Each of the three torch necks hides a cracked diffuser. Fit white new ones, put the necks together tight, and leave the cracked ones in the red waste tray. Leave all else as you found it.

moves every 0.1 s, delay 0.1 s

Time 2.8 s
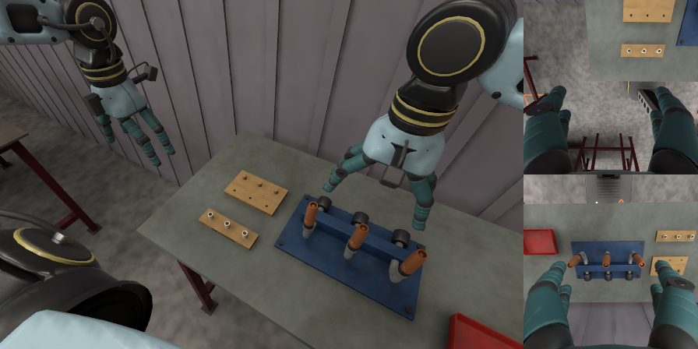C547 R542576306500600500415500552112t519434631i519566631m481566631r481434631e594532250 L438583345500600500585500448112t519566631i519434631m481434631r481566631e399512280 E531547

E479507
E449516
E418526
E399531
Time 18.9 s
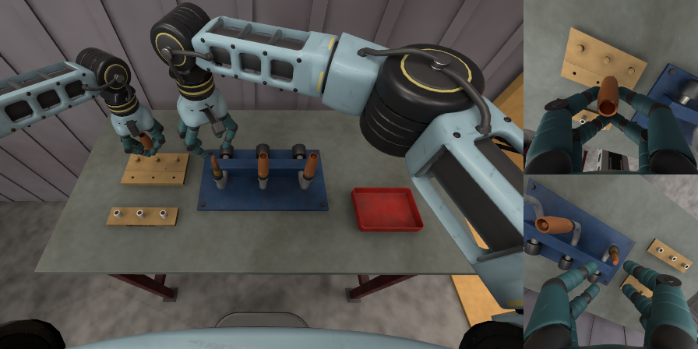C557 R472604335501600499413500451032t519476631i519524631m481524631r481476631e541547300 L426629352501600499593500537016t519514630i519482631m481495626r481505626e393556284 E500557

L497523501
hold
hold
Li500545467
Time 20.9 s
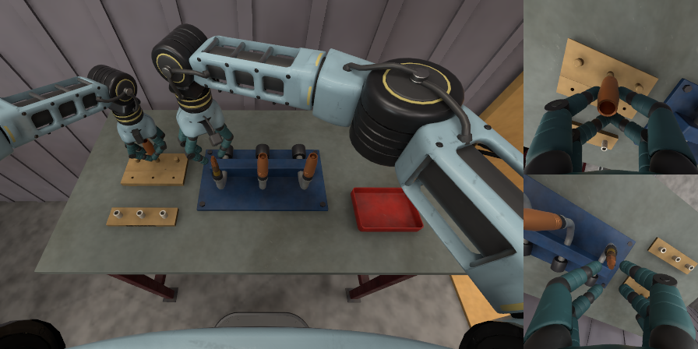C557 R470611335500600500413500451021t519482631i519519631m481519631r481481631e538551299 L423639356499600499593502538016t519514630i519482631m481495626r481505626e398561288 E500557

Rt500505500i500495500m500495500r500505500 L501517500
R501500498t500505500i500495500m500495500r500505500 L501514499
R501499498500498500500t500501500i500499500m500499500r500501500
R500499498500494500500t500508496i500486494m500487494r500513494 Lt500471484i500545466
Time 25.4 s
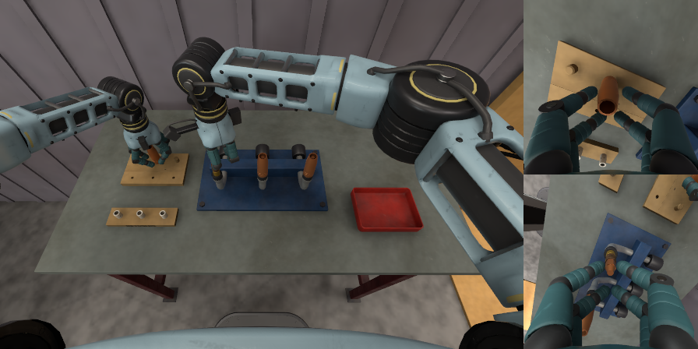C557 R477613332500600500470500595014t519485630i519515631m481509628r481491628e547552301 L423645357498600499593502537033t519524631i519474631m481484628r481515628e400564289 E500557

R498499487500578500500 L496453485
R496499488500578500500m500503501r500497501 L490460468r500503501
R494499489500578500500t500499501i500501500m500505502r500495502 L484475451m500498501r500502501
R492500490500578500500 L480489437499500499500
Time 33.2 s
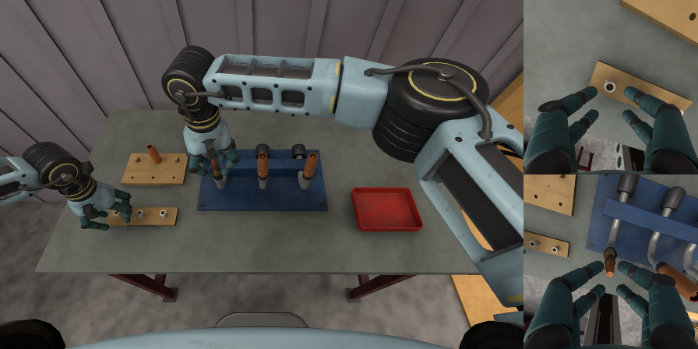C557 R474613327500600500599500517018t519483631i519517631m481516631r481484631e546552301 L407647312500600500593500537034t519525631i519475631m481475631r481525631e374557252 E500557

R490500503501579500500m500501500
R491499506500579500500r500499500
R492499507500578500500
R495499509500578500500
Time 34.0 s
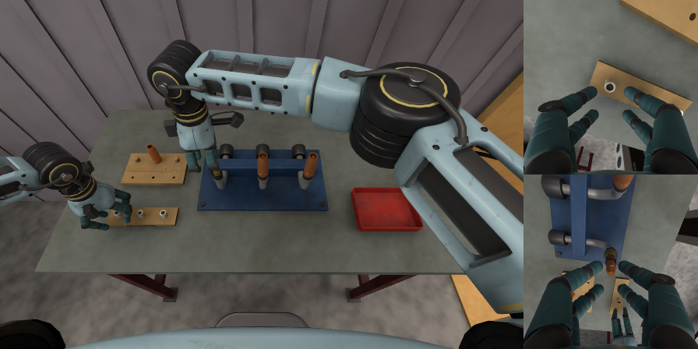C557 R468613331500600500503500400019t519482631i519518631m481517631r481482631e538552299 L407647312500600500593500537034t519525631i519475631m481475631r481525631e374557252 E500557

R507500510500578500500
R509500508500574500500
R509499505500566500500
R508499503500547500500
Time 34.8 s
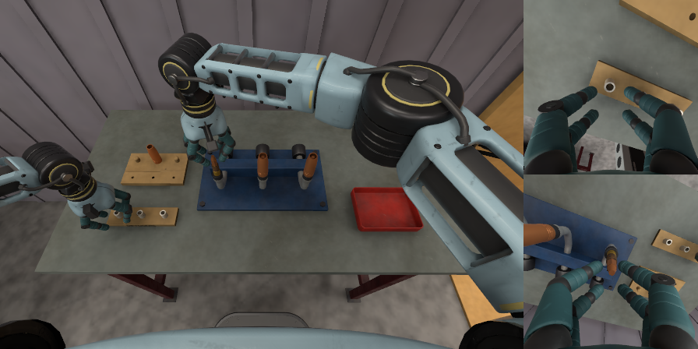C557 R471613336500600500406500466019t519482631i519518631m481517631r481482631e539551300 L407646312500600500593500537034t519525631i519475631m481475631r481525631e374557252 E500557

hold
R501499498t500504500i500494500m500495500r500505500
R501499498500499500500
R501499498500498500500t500504500m500495500r500505500
R500499498500494500500t500504500i500499500m500495500r500505500
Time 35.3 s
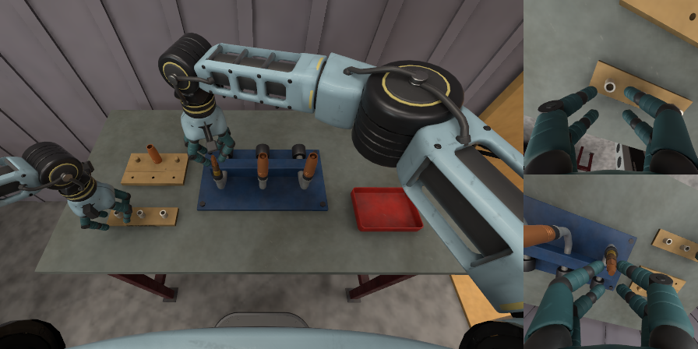C557 R471613336500600500406500467013t519485631i519514631m481515631r481485631e539551300 L407646312500600500593500537034t519525631i519475631m481475631r481525631e374557252 E500557

R499499497500482500500t500504500r500504500
R497499496500468500500t500505498i500489495m500491496r500509496
R495499493500450500500t500516491i500471483m500475485r500525485
R494499491500437500500t500525484i500459470m500464472r500536472
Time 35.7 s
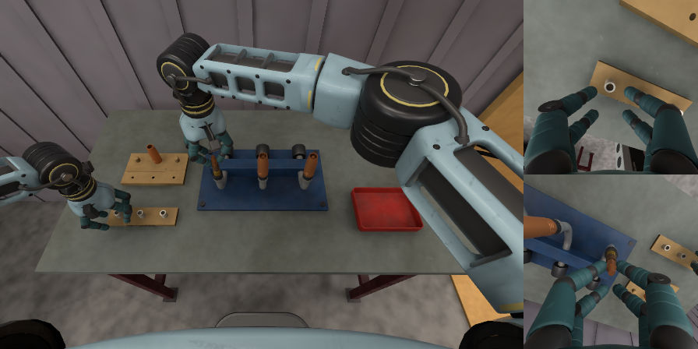C557 R471613335500600500412500452009t519488631i519514632m481509631r481490631e539551299 L407647312500600500593500537034t519525631i519475631m481475631r481525631e374557252 E500557

R495499489500428501500t500523486i500461473m500469477r500531477
R497498487500424501500t500525484i500459468m500467473r500533473
R499498486500422501500t499526483i500458467m500466472r500534472
R502498486501421500500m500466471
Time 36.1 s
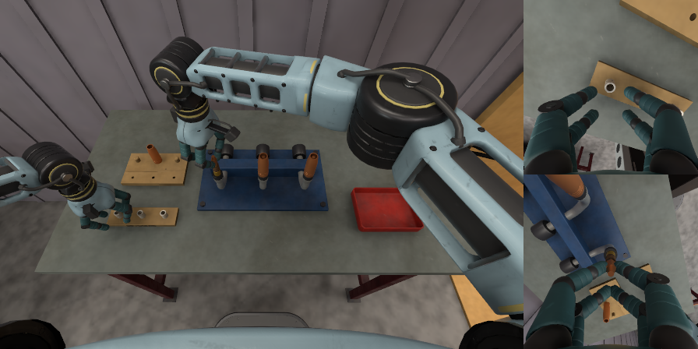C557 R469613333500600499465499406005t519490629i519511630m481505628r481495628e538552299 L408647312500600500593500537034t519525631i519475631m481475631r481525631e374557252 E500557

R504498487501421500500
R507498487500422500500t500527483
R509498489500422500500
R511498490500422500500
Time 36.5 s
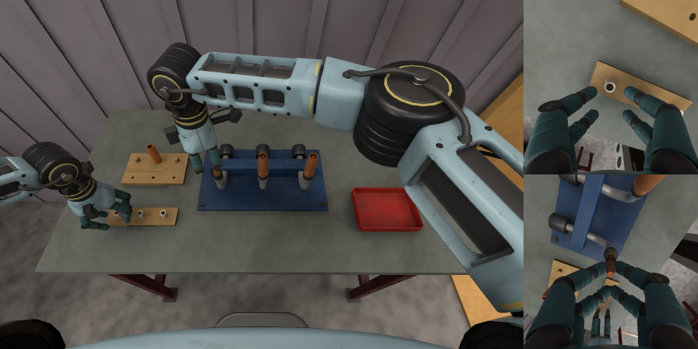C557 R469613329500600500548500412005t518490629i519510630m481504628r481495628e540551300 L408646312500600500593500537034t519525631i519475631m481475631r481525631e374557252 E500557

R512498493500422500500
R514498495500422500500
R514498498500422500500
R514498500500421500500
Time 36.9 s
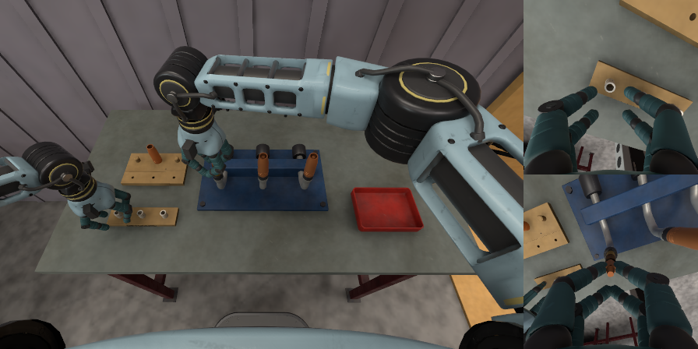C557 R472613327500600500598500479005t518490629i519510630m481504628r481495628e544551301 L408647312500600500593500537034t519525631i519475631m481475631r481525631e374557252 E500557

R514498503500421500500
R513498505500422500500
R511498507500422500500
R509498509500422500500
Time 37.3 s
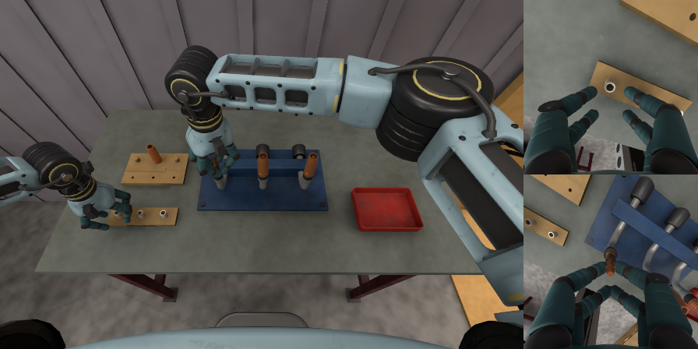C557 R476613327500600500580500560005t518489629i519510630m481504628r481495628e548551301 L408647312500600500593500537034t519525631i519475631m481475631r481525631e374557252 E500557

R507498510500422500500
R504499511500422501500
R501499511500422501500
R499498511500422501500
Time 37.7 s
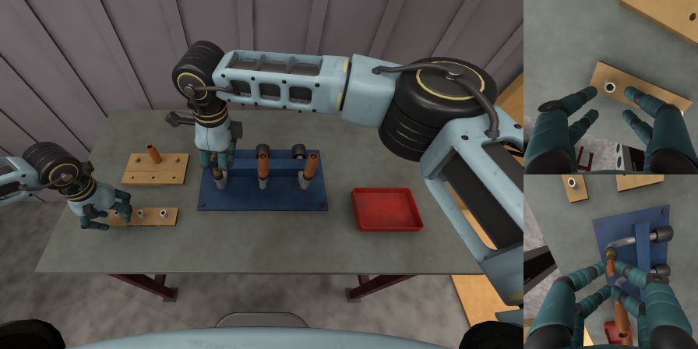C557 R478613331500600500508500600005t518490629i519510630m481504628r481495628e549552301 L408647312500600500593500537034t519525631i519475631m481475631r481525631e374557252 E500557

R497498510500426500500
R496498508500434500500
R497498505500454500500
R499499502501474500500
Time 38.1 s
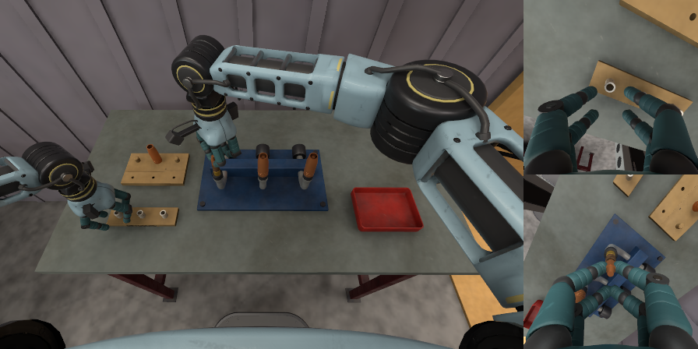C557 R476613334500600500433500574005t518490629i519510630m481504628r481495628e546552301 L408647312500600500593500537034t519525631i519475631m481475631r481525631e374557252 E500557

hold
hold
R502499499500499500500
hold
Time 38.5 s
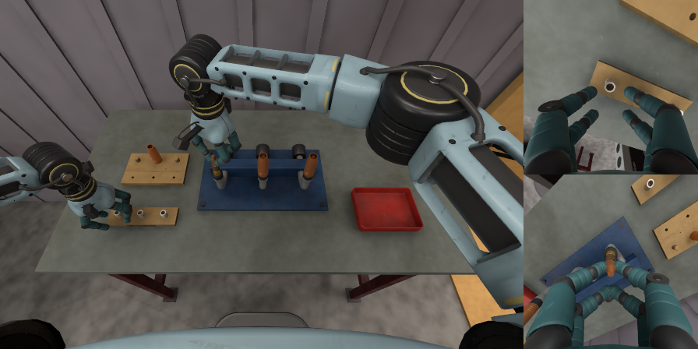C557 R476613335500600500418500557005t518490629i519511630m481504628r481495628e545552301 L408647312500600500593500537034t519525631i519475631m481475631r481525631e374557252 E500557

hold
R502499499500502500500t500521488i499466477m500473480r500527480
R503499499500505500500t500507497i500487495m500490495r500510495
R504499498500516500500t500499500i500501500m500501500r500499500
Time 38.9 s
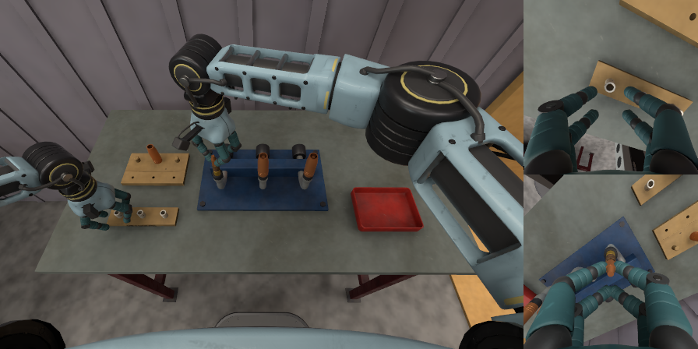C557 R476613335500600500418500557005t518489629i519511630m481505628r481495628e545552301 L408647312500600500593500537034t519525631i519475631m481475631r481525631e374557252 E500557

R506499496500531500500t500497500i500503500m500503500r500497500
R507499493500549500500t500496500i500504500m500504500r500496500
R507499490500563500500
R505499488500572500500t500499500
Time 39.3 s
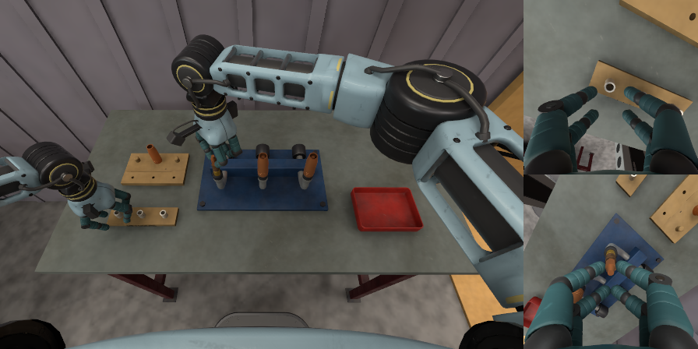C557 R477613334500600500443500582013t518486630i519515631m481508628r481491628e546552301 L407647312500600500593500537034t519525631i519475631m481475631r481525631e374557252 E500557

R504499486500576500500i500502500m500504501r500496501
R501499486500578500500t500499501m500506502r500495502
R499499487500578500500t500498501i500502500m500507502r500494502
R496499488500578500500r500495502
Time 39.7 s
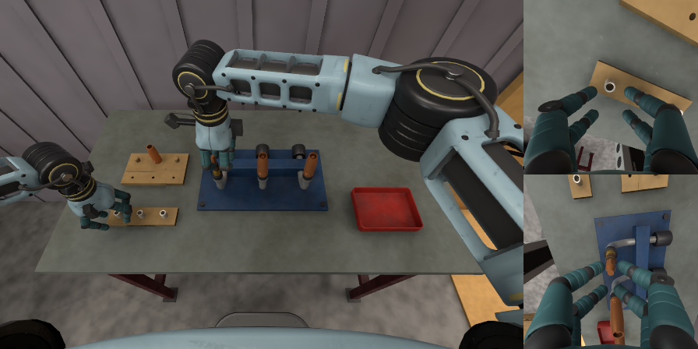C557 R477613330500600500521500598016t518484630i519516631m481513630r481487629e549552302 L407647312500600500593500537034t519525631i519475631m481475631r481525631e374557252 E500557

R494500489500578500500t500498501m500504501r500496501
R492500490500578500500
R490500492500578500500
R489499495500578500500
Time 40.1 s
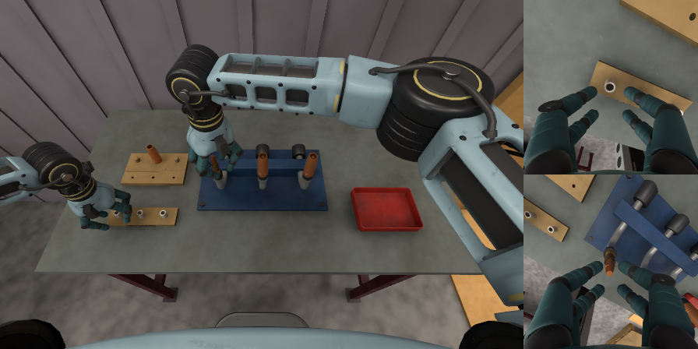C557 R475613327500600500587500549019t518482631i519518631m481517631r481483631e548551301 L407647312500600500593500537034t519525631i519475631m481475631r481525631e374557252 E500557

R489499498500578500500
R489499500500579500500
R490499503501579500500
R491499505501578500500
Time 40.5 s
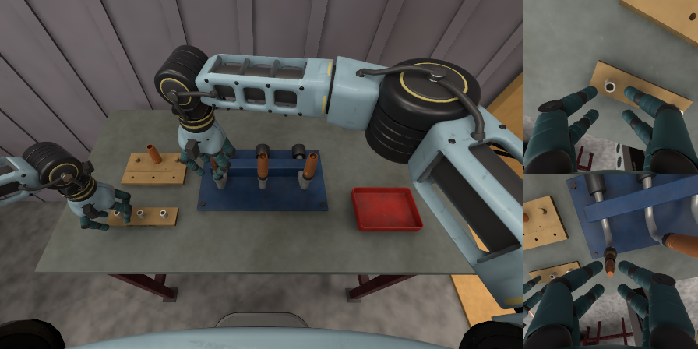C557 R471613327500600500594500467019t518482631i519518631m481517631r481483631e544551301 L407647312500600500593500537034t519525631i519475631m481475631r481525631e374557252 E500557

R492499507501578500500
R494499509500578500500
R496500510500578500500
R500500511500578500500
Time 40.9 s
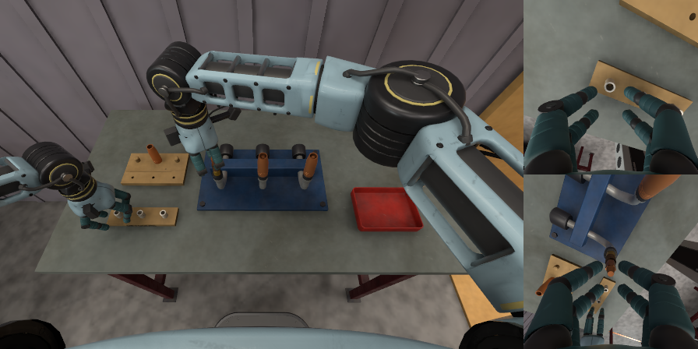C557 R469613330500600500537500407019t518482631i519518631m481517631r481483631e540551300 L407647312500600500593500537034t519525631i519475631m481475631r481525631e374557252 E500557

R502500511501578500500
R505499510501578500500
R507499509501577500500
R508499508500573500500
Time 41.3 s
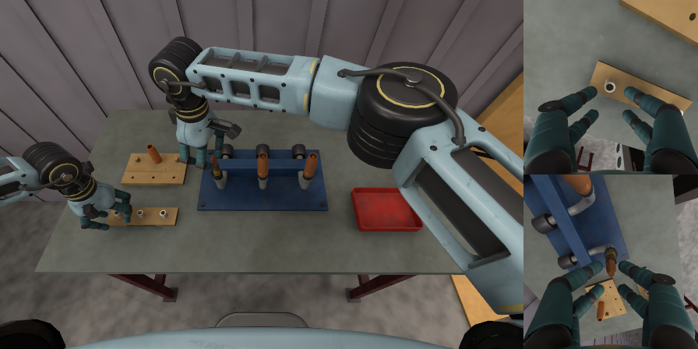C557 R469613333500600500454500411019t518482631i519518631m481517631r481483631e538551299 L407647312500600500593500537034t519525631i519475631m481475631r481525631e374557252 E500557

R509499506500566500500
R507499503500546500500
R505499501500526500500
hold
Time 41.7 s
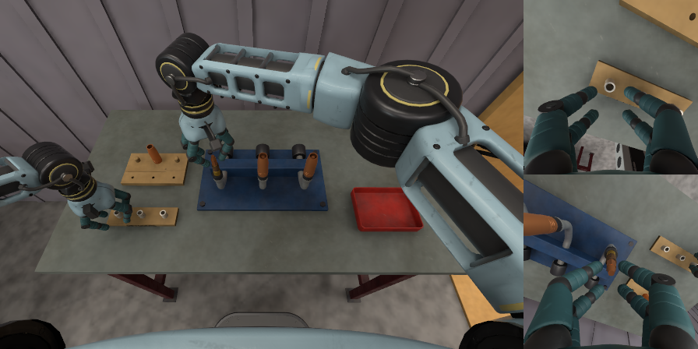C557 R471613335500600500409500458019t518482631i519518631m481517631r481483631e539551299 L407647312500600500593500537034t519525631i519475631m481475631r481525631e374557252 E500557

hold
hold
hold
Rt500506500i500495500m500496500r500504500 L501504499
R501500498500499500500 L500509500
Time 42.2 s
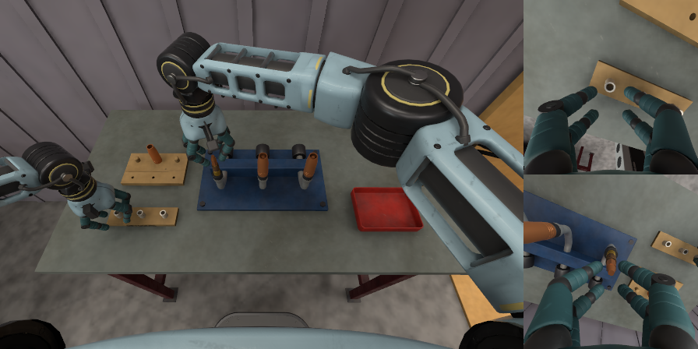C557 R471613336500600500407500463019t518482631i519518631m481517631r481483631e539551299 L407647312500600500593500537034t519525631i519475631m481475631r481525631e374557252 E500557

R501500498500497500500t500506500i500495500m500496500r500504500 L500513500
R500500498500494500500t500504500i500495500m500496500r500504500 L500514500e503501510
R499499497500482500500t500501500i500499500m500496500r500504500 L501510499e502500507
R497499496500469500500t500507497i500490496m500492497r500509497
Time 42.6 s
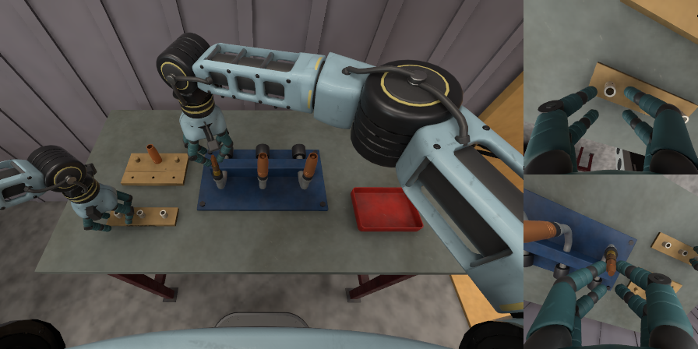C557 R471613335500600500408500460010t518488632i519513631m481513631r481487631e539551299 L407650313500600500593500537034t519525631i519475631m481475631r481525631e375558254 E500557

R495499494500451501500t500518490i500474485m500476487r500524487
R494499491500437501500t500526484i500463474m500467476r500533476
R495499489500428501500t500523487i500466478m500474482r500526482
R497499487500424500500t500523487i500466477
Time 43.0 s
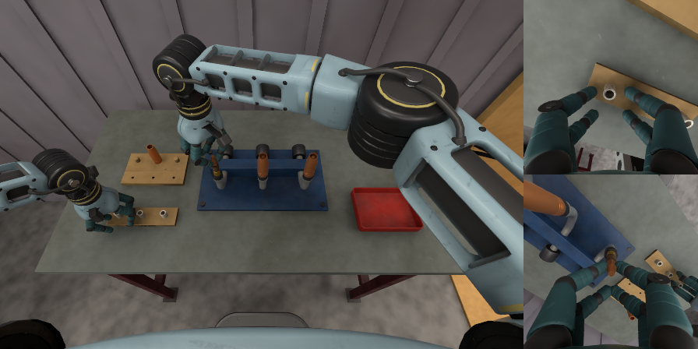C557 R469613334500600500434500425006t518490630i519512631m481505628r481495628e538551299 L407652312500600500593500537034t519525631i519475631m481475631r481525631e375558255 E500557

R499498486500423500500t500524487i500464476m500473481r500527481
R502498486500422500500t500524486i500464475
R505498486500422500500
R507499487500422501500
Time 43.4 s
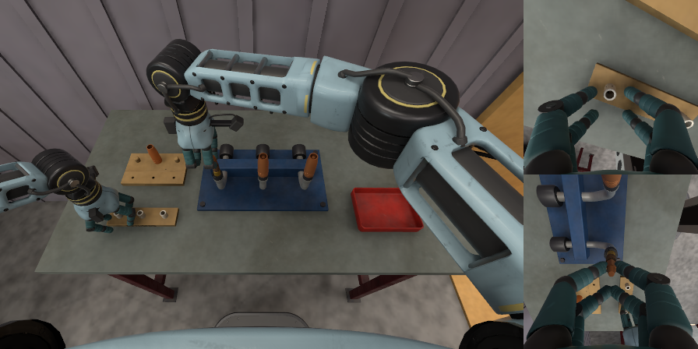C557 R468613330500600500511500401005t518490630i519511631m481505628r481495628e539551299 L407652312500600500593500537034t519525631i519475631m481475631r481525631e375558254 E500557

R510499488500423500500
R512498490500423500500
R513498493500423500500 L501499499
R514499495500422500500
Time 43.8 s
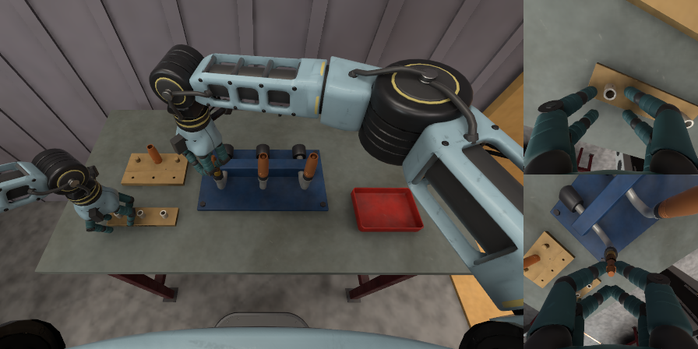C557 R470613327500600500582500443005t518490630i519511630m481505628r481495628e542551300 L408652312500600500593500537034t519525631i519475631m481475631r481525631e375558255 E500557

R515499498500422500500
R515499500500422500500
R514498503500423500500
R513498506500423500500
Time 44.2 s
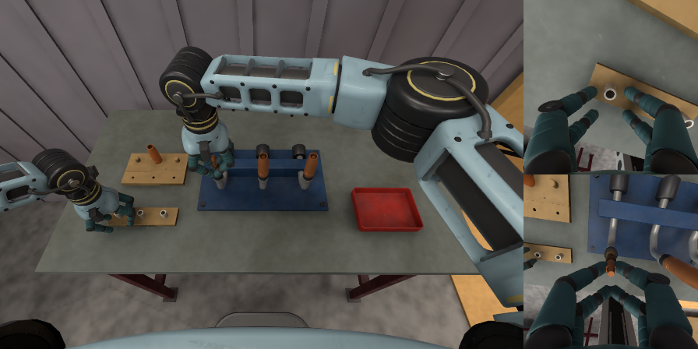C557 R474613327500600500597500524005t518490630i519511630m481505628r481495628e547551301 L407652312500600500593500537034t519525631i519475631m481475631r481525631e375558255 E500557

R511498508500423500500
R509499510500422500500
R507499511500422500500
R504499512500422500500
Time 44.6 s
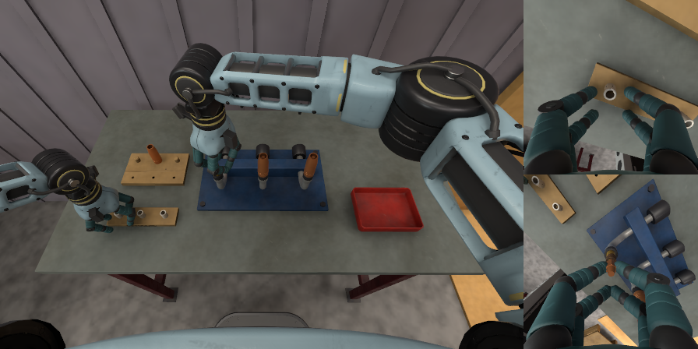C557 R477613329500600500547500588005t518490630i519511630m481505628r481495628e549551302 L407652312500600500593500537034t519525631i519475631m481475631r481525631e375558255 E500557

R501498512500422500500
R499498511500423500500
R497499510500427500500
R496499508500435501500
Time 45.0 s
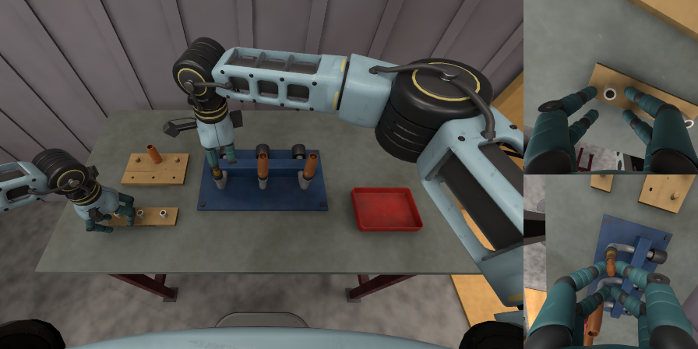C557 R477613333500600500465500593005t518490630i519511630m481505628r481495628e547552301 L407652313500600500593500537034t519525631i519475631m481475631r481525631e375558255 E500557

R497499505500454501500
hold
hold
hold
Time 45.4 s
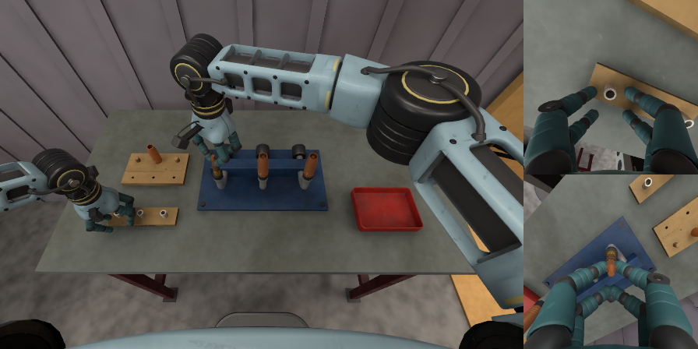C557 R476613335500600499419500559005t518490630i519511630m481505628r481495628e545552301 L407652313500600500593500537034t519525631i519475631m481475631r481525631e375558255 E500557

hold
hold
Rt500518491i500472483m500479487r500521487 Lt500495500i500505500m500506500r500494500
R502499499500504500500t500506497i500490495m500492496r500507496 Lt500489500i500511500m500512500r500489500
